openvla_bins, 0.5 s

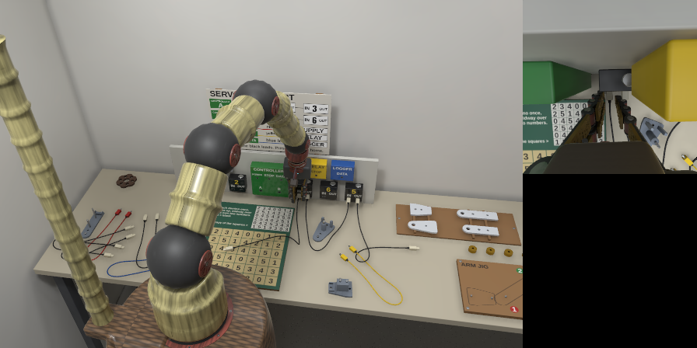R 134 78 1791, 8 66 75, 99 6 -16, 21. Base. Camera 1264, -5 -77 -63

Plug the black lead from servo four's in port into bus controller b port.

106 122 94 126 106 109 40 128 128 128
